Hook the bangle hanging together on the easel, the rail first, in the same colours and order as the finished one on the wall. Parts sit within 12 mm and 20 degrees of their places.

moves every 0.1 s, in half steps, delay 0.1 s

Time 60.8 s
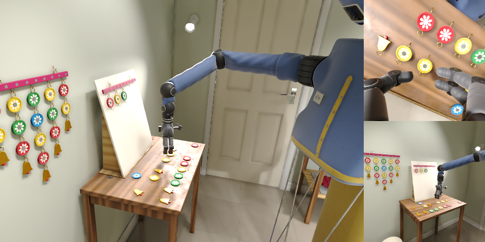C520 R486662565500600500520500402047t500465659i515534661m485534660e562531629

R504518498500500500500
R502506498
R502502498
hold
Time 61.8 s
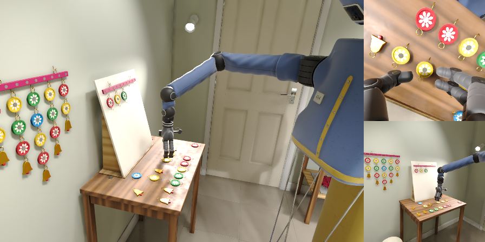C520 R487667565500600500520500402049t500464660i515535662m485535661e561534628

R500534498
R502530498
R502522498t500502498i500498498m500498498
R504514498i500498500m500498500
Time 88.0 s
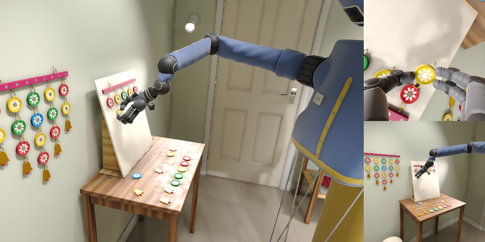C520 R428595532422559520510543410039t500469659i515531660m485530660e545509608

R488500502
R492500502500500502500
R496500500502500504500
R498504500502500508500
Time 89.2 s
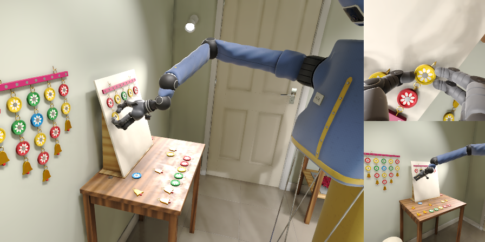C520 R423600534410538523498550413039t500469659i515531660m485530660e544515608

hold
hold
Rt500508497i500494498m500495499
Rt500503499i500498500m500498500
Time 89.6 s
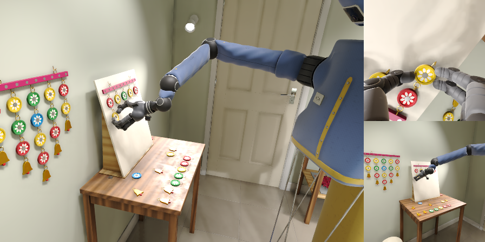C520 R423600533410536523498550414039t500469659i515531660m485530660e544515609

R504498498t500499500i500501500m500501500
R506496496t500497500i500502500m500502500
R516494494t500496500i500504500m500504500
R528490491t500496500i500503500e504498504
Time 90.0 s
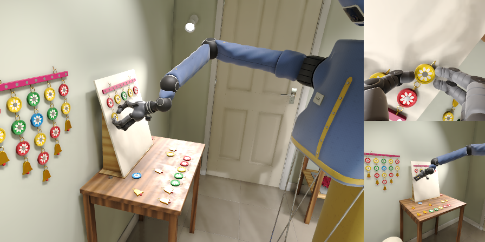C520 R423600533410536523498550413042t500468659i515532660m485531660e544515609

R544490487500500496500e504504506
R560494481498500492500e504508506
R578508477496500480500e498504498
R593522472493500468500e490490486
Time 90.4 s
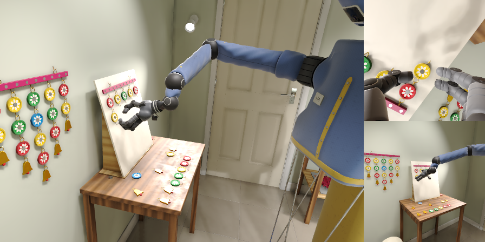C520 R434600530411541522501549413047t500465659i515534660m485534661e545516610

R605540468493502456500e486480476
R609554466491502450500e486484478
R609566466491502446500e488494482
R607576468489502444500e492480484
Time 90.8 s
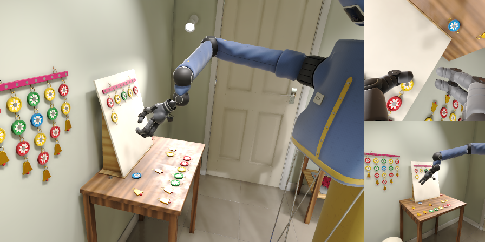C520 R456610523428567517515540410047t500465659i515534660m485534661e543513607

R603582468489500446500e492484484
R599582468489500446500e490512488
R595590468489500446500e490538494
R589594468487500448500e490548494
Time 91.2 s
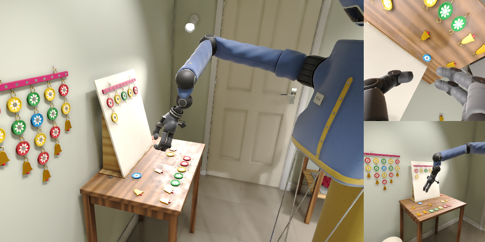C520 R477629517457590511528524407047t500465659i515534660m485534661e541511603

R585602470487500450500
R577600473489498454500
R564594477491498460500
R548580481491500470500e490552486
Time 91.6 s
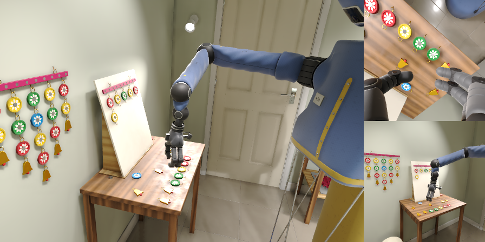C520 R495651511489599503534506406048t500465659i515534660m485534661e538523601

R532564487496500484500e492542490
R520550494498500494500e496534494
R510532496e500526500
R506518498
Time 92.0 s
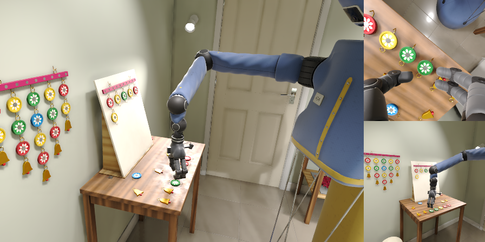C520 R501664509500600500534500406048t500465659i515534660m485534661e536531599

R504506498
R502500498
hold
hold
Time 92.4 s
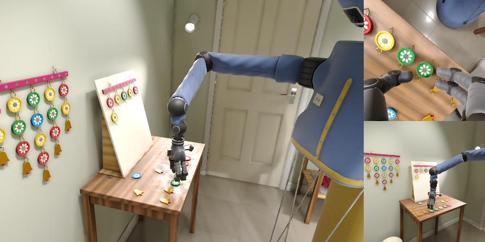C520 R501666509500600500534500406048t500465659i515534660m485534661e536533599

hold
R500508498
R498518498
R498530498
R500534496
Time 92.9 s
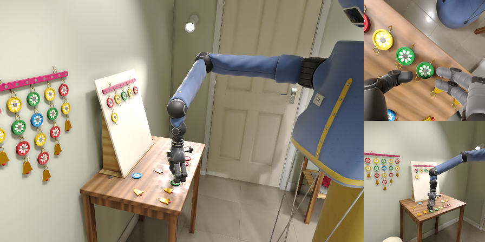C520 R501669509500600500534500406048t500465659i515534660m485534661e536535598

R502532498
R502522498
R502514498
R502508498
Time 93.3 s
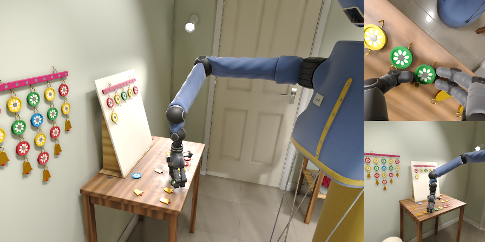C520 R501676508500600500534500406048t500465659i515534660m485534661e535540597

hold
hold
Rt500503500i500496500m500497500
Rt500504500i500495500m500496500
Ri500495500m500495500
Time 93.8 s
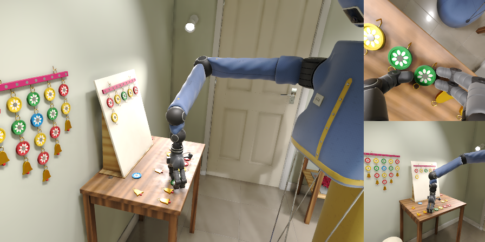C520 R501677508500600500534500406046t500465659i515534660m485534660e535540597

Ri500499500m500499500
Rt500506498i500496498m500496498
Rt500512495i500492496m500492496
Rt500515494i500489495m500489495
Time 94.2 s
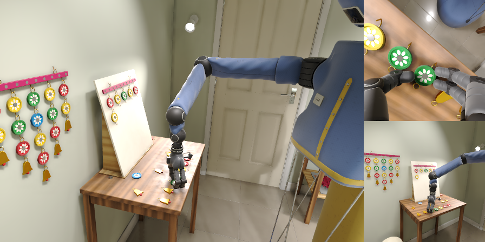C520 R501677508500600500534500406040t500468659i515531660m485531660e535540597

Rt500513495
Ri500489496m500489496
hold
Ri500490496m500490496
R502498498t500512495
R500486500i500490497m500490497
R498470502e502482504
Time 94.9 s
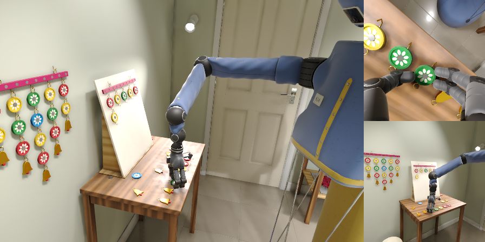C520 R501676508500600500534500406039t500469659i515530660m485531660e535540597

R492444506500502502500i500491497m500491497e506466512
R484422512502500506500t500511495e510454520
R472404525504500516500i500492497m500492497e517446528
R459390533506500524500t500510496e523440534
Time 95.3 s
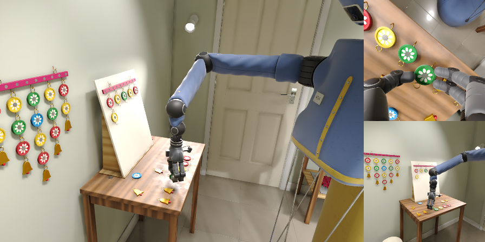C520 R498666510498600500533501406039t500469659i515530660m485530660e537533599

R449384539509500528500e527434536
R445388543509500530500e529440533
R437388547509500532500m500493497e533444535
R433390547509500534500t500509496i500493497e533448533
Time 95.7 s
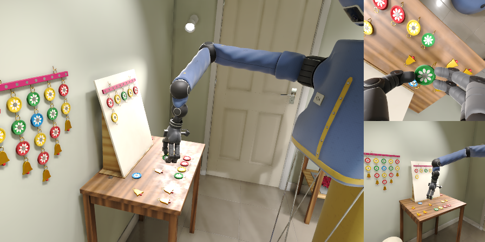C520 R487643519478597505532512406039t500469659i515530660m485530660e542519607

R431396547511500536500
R429400549511500536500
R423402551511500538500
R419408552509500538500e533480531
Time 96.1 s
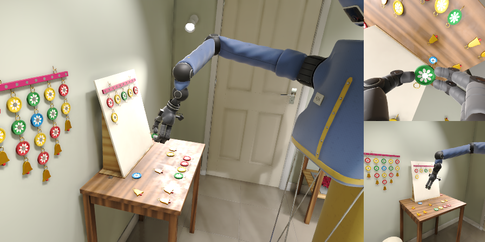C520 R471620530455588511528526407039t500469659i515530660m485530660e550509614

R415414552509502538500
R411420550509500538500
R413436546509500534500
R419452540509500530500e514512518
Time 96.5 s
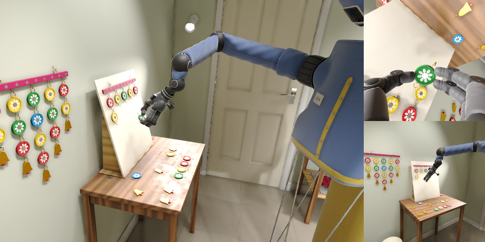C520 R452601542434573516519538409039t500469659i515530660m485530660e556506620

R433474529506500522500e508514512
R450488517502500514500e504514508
R470496509
R484498502
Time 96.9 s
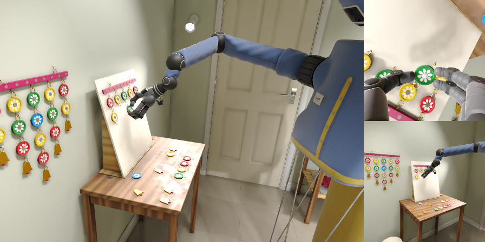C520 R437595549424561520513544411039t500469659i515530660m485530660e557507621

R494500498
R498500498500500502500
hold
hold
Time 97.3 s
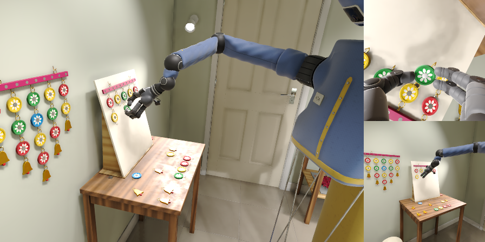C520 R434595550423560520512544411039t500469659i515530660m485530660e557508622

hold
R496500498500498502500
R488502498
R484502500
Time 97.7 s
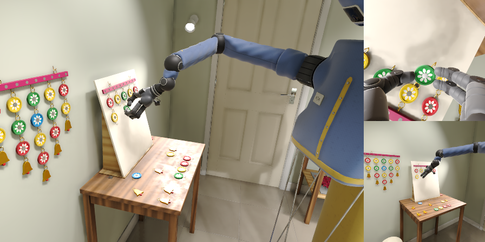C520 R434595550422560519512544411039t500469659i515530660m485530660e557508622

R486500500500500502500
R490500500
R492500500
R494502500502500504500
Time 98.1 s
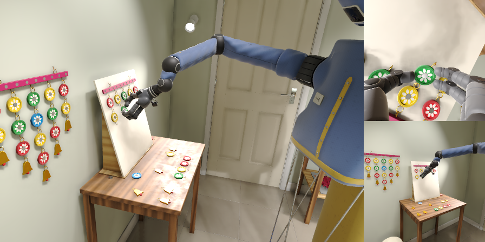C520 R430597551422559519512544411039t500469659i515530660m485530660e557510621

R496504500502500508500
R496506498504500514500
R498506498504500520500e506520510
R498506498504498524500
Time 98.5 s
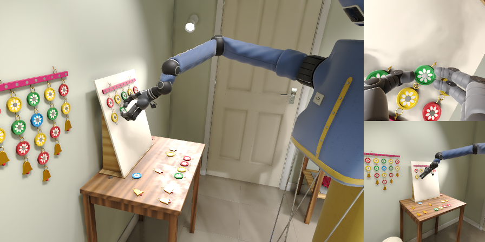C520 R429598551419555520509547412039t500469659i515530660m485530660e556512622

R498506500504498524500
R500506498504500518500
R504506498504500514500
R504502496
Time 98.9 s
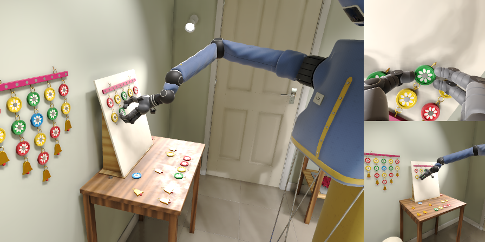C520 R427600551412541522502551414039t500469659i515530660m485530660e557515623

hold
hold
hold
R502498498t500507496i500495498m500495498
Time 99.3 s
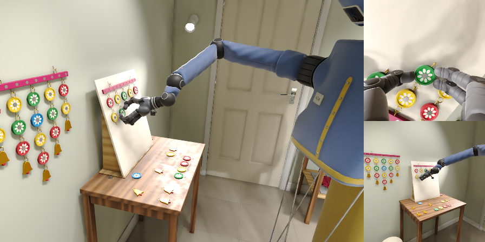C520 R428600551410538522501552414039t500469659i515530660m485530660e558516624

Rt500502499i500498500m500498500
R504498498t500499500i500501500m500501500
R508496498t500498500i500502500m500502500
R516492496t500496500i500504500m500504500e500496502
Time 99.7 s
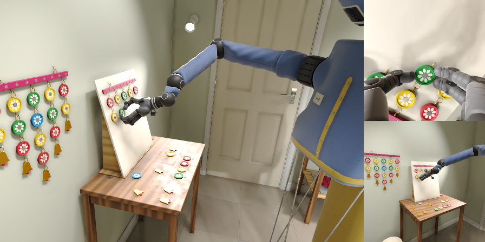C520 R428601551410538522501552414040t500469659i515530660m485531660e558516624

R524490492t500501500i500499500m500499500
R536490487498500498500t500504499i500496499m500496499
R546496487496502494500t500504500i500496500m500496500
R556508483490504484500t500503499i500498499m500498499
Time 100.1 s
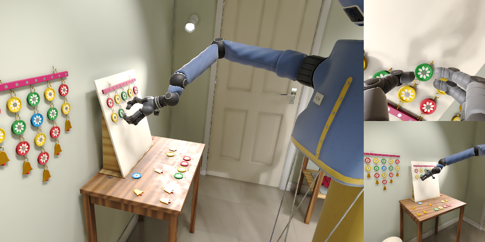C520 R433600550411539522501551414038t500469658i515530660m485530660e559515625

R562522477486506474500t500507498i500495498m500495498e494512494
R570540475479508462500t500500499i500499500m500499500e486500486
R576558473475512454500t500502499i500497499m500497499e480500480
R578572473475514448500t500496501i500501501m500501501e476500476
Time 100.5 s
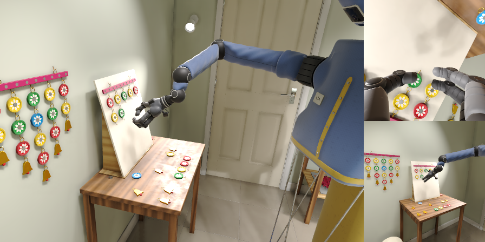C520 R449609545424562518507536407032t500473657i515527659m485527659e558517624

R575582473475516444500t500498502i500501501
R570586475477518444500
R567594473477518444500
R563600473479518444500e469536471
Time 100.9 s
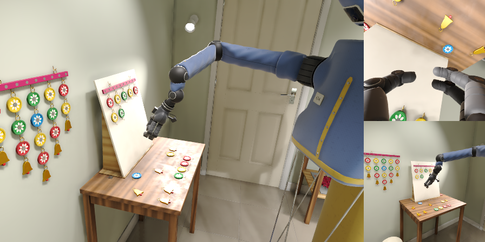C520 R463626540451586512507518402034t500471659i515527660m485527660e554519620

R558604475481520446500e467540467
R550602477483518452500e467546465
R544596481487516456500
R534580485491512466500
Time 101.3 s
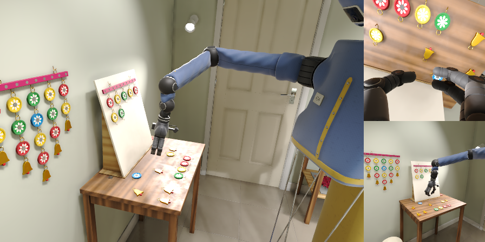C520 R475649535485599504497503400035t500471659i515527660m485527660e548527614

R524564490494508478500
R516550494496504488500
R512538496
R506524496
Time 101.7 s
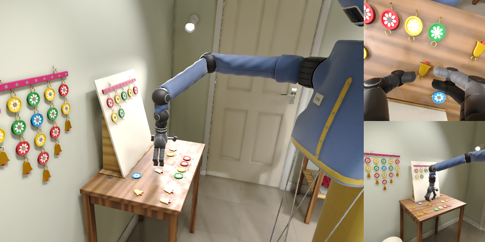C520 R480663533500600500492500400035t500471659i515527660m485527660e544536609

R504512498
R502504498
R502502498
hold
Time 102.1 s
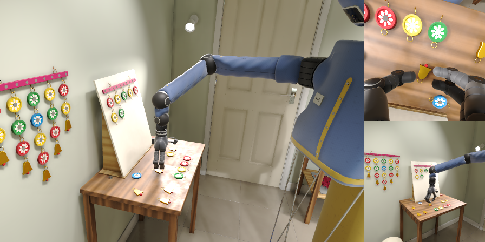C520 R480666533500600500492500400035t500471659i515527660m485527660e544538609

hold
hold
R502506498
R502516498
R502528498e494514490
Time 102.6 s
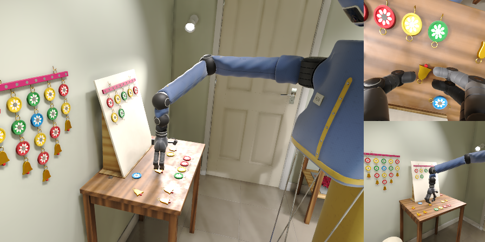C520 R480668533500600500492500400035t500471659i515527660m485527660e544539609

R502534498
R502532498
R504524500
R502512500
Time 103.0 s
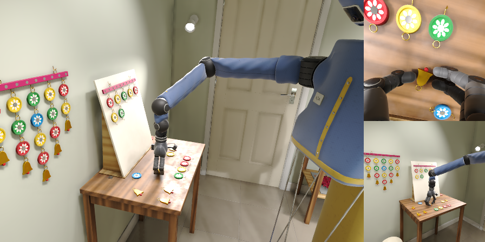C520 R480675533501600500492500400035t500471659i515527660m485527660e543542607

R502506500
R502502498
hold
Rt500505499i500496500m500496500
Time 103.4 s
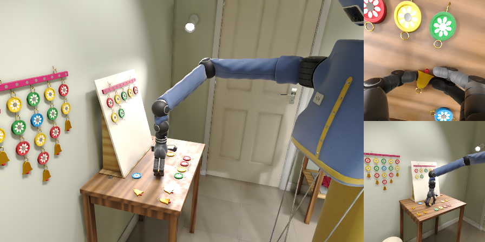C520 R480677533500600500492500400035t500471659i515527660m485527660e543543607

Rt500511500i500489500m500489500
Rt500504498i500497499m500498499
Rt500498500i500498500m500501500
Rt500499499i500499500m500497499
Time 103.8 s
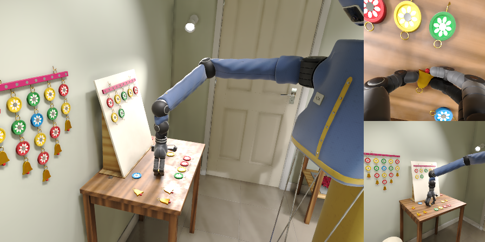C520 R480676533500600500492500400024t500476658i515521660m485524660e543543607

Rt500502499i500495499m500495499
Rt500504498m500494498
Rt500505498i500495498
Rm500494498
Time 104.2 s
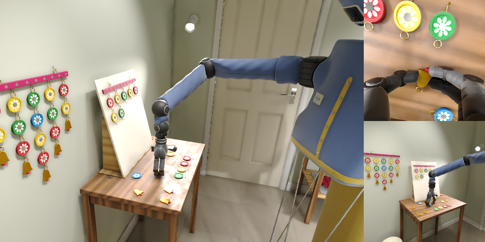C520 R480677533500600500492500400022t500476657i515518659m485522660e543543607

Rt500505498i500497499
Rt500506498i500496499m500493498
R502496500m500492497
R502486500t500507498i500495499
R500470498500498502500t500508497i500495498m500491496
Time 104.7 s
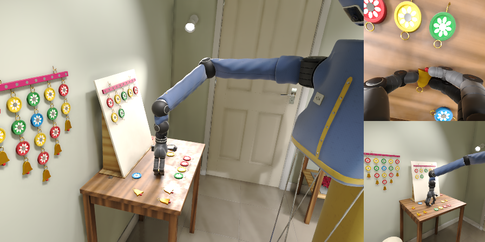C520 R480676533500600500492500400021t500476658i515517659m485522660e543543607

R496446496502498506500
R490424494504498510500t500510496i500494498m500490496e506462512
R482402490506498520500t500510495i500493497m500489495e506450512
R472390487509496532500e510444518
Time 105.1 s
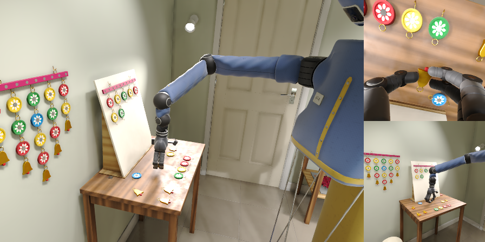C520 R478664533494600502493501400020t500477659i515517660m485522661e544538609

R460380485511494540500m500489495e512446516
R452380485513494544500e506452508
R440382485515494550500e502452500
R434392485517494552500t500512494i500492496m500488494
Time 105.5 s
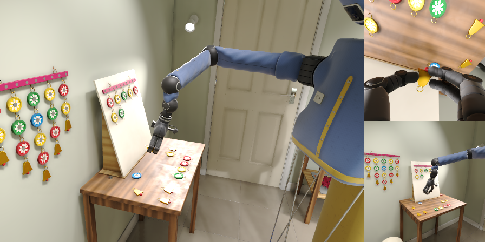C520 R468639530465593509496508400020t500477659i515517660m485522661e546525612

R424400487517494552500
R416408490517494552500
R418436496515496546500e492492488
R422456499513498538500
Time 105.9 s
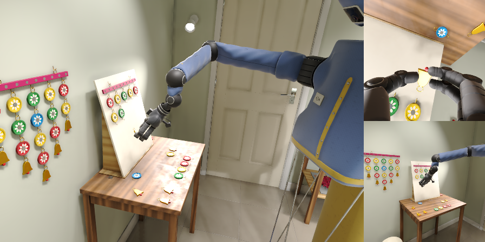C520 R450618528434573517496518402020t500477659i515517660m485522661e545519610

R438478503508498526500
R454492505504498514500
R472498505502498508500
R484500502t500510495i500493497m500489495
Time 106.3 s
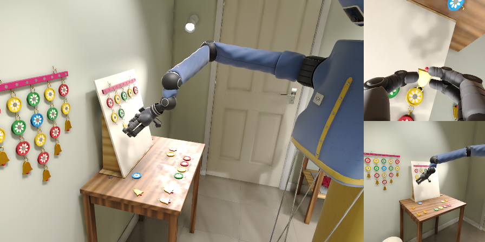C520 R437614530423561520493523403020t500477659i515517660m485522661e543519608

R494502498t500508496i500494498m500490496
R498500498i500495498m500491496
hold
hold
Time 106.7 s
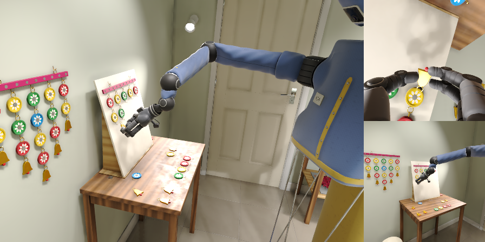C520 R435614530422560519494523403020t500477659i515517660m485522661e543520608

hold
R496500500498502502500
R490504502496504504500
R486504502496504502500
R486502502
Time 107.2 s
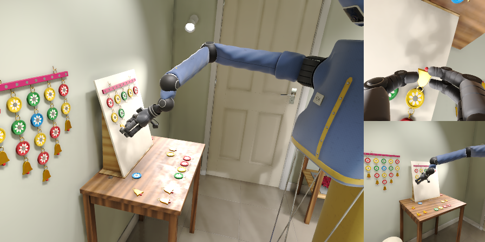C520 R434615531422559520492522403020t500477659i515517660m485522661e543521608

R490500500e498500498
R494500498500500502500
R494500498500500506500
R496506500502500510500
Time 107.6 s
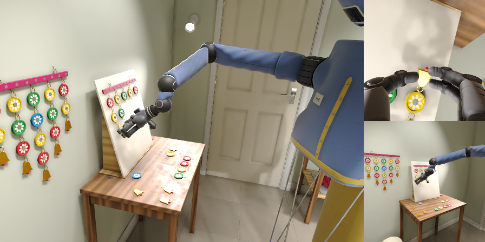C520 R431616531422559520491521403020t500477659i515517660m485522661e543521607

R496506502504500514500
R496506500504500518500
R496506498504500522500
R498508498504498522500e500500500
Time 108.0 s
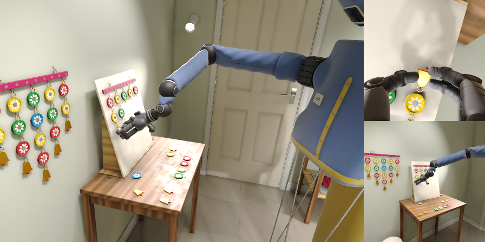C520 R429618532417551521489522403020t500477659i515517660m485522661e543524608

R502508498504498520500t500509496m500490495e496490496
R504504498504500514500t500508496
R504500498502500508500t500507497i500496498m500491496
R502500498
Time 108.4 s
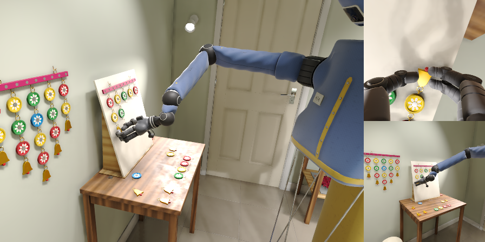C520 R428620532411539523486524404020t500477659i515517660m485522661e542524607

hold
R502496498t500507496
Rt500506497i500497499m500493497
Rt500502499i500499499m500498499
R504498498t500499500i500501500m500501500
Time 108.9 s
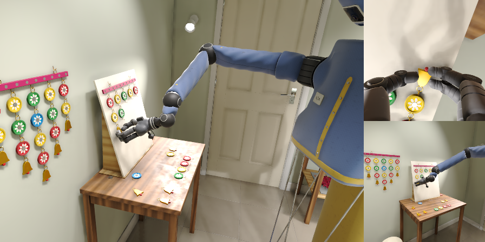C520 R428620532410538523486524404020t500477659i515516660m485521661e542523607

Rt500498500i500502500m500502500
R506496496t500496500i500504500m500504500
R514492494t500496500i500508500m500504500
R526490494t500499499i500506500m500502499
